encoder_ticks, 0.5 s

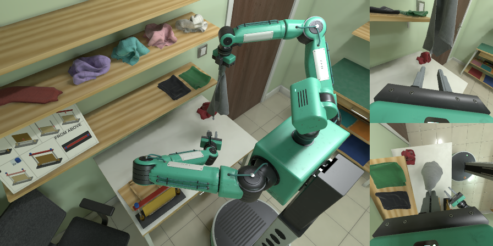R joints 137 21 -121 89 134 -83 138, 577 -93 601, 0 0 -100, -100 -7 0, 2. L joints 89 44 -130 135 149 48 -72, 465 46 306, 63 -71 -32, -76 -65 -3, 32. Torso joints 769. Base. Camera -85 673 1405, 50 -39 -77, -63 -78 -1
3605,2290,670,3057,3568,1098,3621,2,3062,2545,564,3588,3745,2590,1225,32,769,0,0,2048

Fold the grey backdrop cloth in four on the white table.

3627,2274,632,3055,3598,1118,3851,0,3063,2545,564,3588,3746,2590,1225,32,769,0,0,2048
